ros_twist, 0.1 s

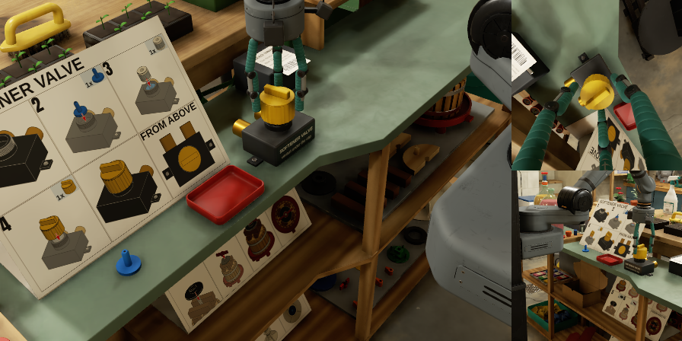R 585 -76 108, 0 0 -100, -99 -17 0, 75. Base. Camera -39 615 712, 55 -54 -64, -74 -67 -6

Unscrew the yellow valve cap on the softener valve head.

twist: {linear: {x: 0.000, y: 0.000, z: 0.000}, angular: {x: 0.00, y: 0.03, z: -2.08}}
gripper: {position: 0.078}
cmd_vel: {linear: {x: 0.000, y: 0.000}, angular: {z: 0.00}}
